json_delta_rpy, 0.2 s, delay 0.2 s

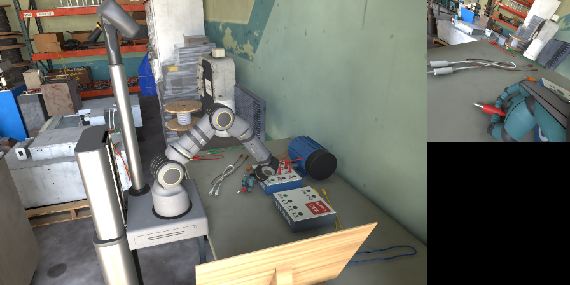R 399 159 3, -35 2 -94, 7 100 0, 2, tips 14 27 90, 18 46 91, 6 37 58. Base. Camera 38 -936 764, 19 89 -41, 97 -23 -6

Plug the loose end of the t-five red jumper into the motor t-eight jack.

{"arm": {"grip": 0.00, "middle": {"middle_x": 0.0, "middle_y": 0.1, "middle_z": -1.4}}}
